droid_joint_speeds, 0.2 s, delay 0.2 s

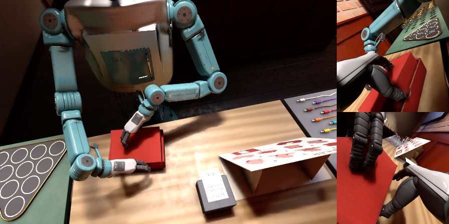R joints 54 3 -36 52 71 -79 -65, 519 -3 63, -17 14 -98, 3 99 13, 95, tips 16 -9 122, 21 96 126, 4 107 125. L joints 35 29 -63 124 14 -62 40, 391 -12 106, 9 -24 -97, -78 59 -22, 80, tips 16 0 124, 21 -94 125, 4 -95 125. Torso joints 277. Base. Camera 766 171 808, -57 -2 -82, 5 100 -6

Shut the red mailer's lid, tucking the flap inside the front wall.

[0.00, 0.00, 0.00, -0.01, 0.00, 0.00, 0.00, 0.02, 0.000, 0.000, 0.000, 0.000, 0.005, 0.000, 0.000, 0.000, 0.000, 0.11, -0.03, 0.05, -0.20, 0.53, -0.05, -0.04, 0.36, 0.000, 0.000, 0.000, 0.000, 0.000, 0.000, 0.001, 0.006, -0.005, 0.000, 0.000, 0.000, 0.00]
